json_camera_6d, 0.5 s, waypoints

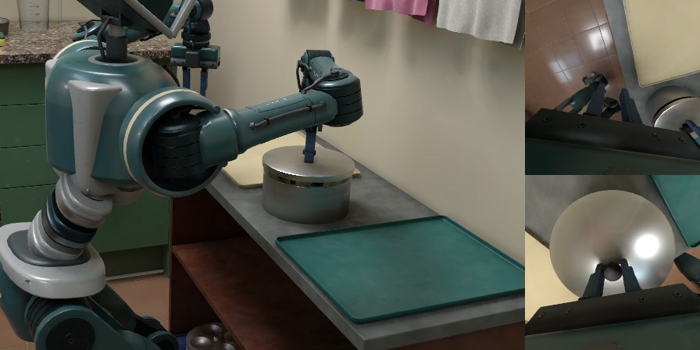R 106 -46 1734, -6 94 35, -10 34 -94, 29. L -163 -192 1844, -5 93 35, 99 9 -9, 27. Base. Camera 1441, 6 -94 -35
{"right": {"position": [0.106, -0.046, 1.734], "rotation": [0.993, 0.091, -0.069, -0.097, 0.339, -0.936], "gripper": 0.029}, "left": {"position": [-0.163, -0.192, 1.844], "rotation": [0.119, -0.344, 0.932, 0.992, 0.090, -0.093], "gripper": 0.027}, "base": [0.000, 0.000, 0.000]}

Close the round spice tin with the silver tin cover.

{"right": {"position": [0.106, -0.039, 1.736], "rotation": [0.993, 0.091, -0.069, -0.096, 0.339, -0.936], "gripper": 0.001}, "left": {"position": [-0.163, -0.192, 1.844], "rotation": [0.119, -0.344, 0.931, 0.992, 0.090, -0.093], "gripper": 0.027}, "base": [0.000, 0.000, 0.000]}
